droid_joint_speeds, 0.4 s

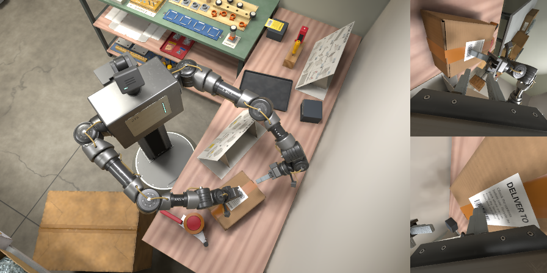R joints 79 -3 -101 62 -33 1 -7, 620 162 900, 21 64 -74, -26 -69 -68, 0. L joints 93 27 -129 41 -36 86 -50, 637 262 1001, -25 -80 -55, 0 -57 82, 36. Torso joints 764. Base. Camera 753 -124 2342, -32 22 -92, 60 80 -2

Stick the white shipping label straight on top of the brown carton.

[0.14, 0.14, 0.10, 0.26, -0.12, -0.05, 0.10, 0.86, 0.10, 0.05, -0.07, 0.03, 0.00, 0.07, 0.01, 0.63, 0.000, 0.000, 0.000, 0.000]
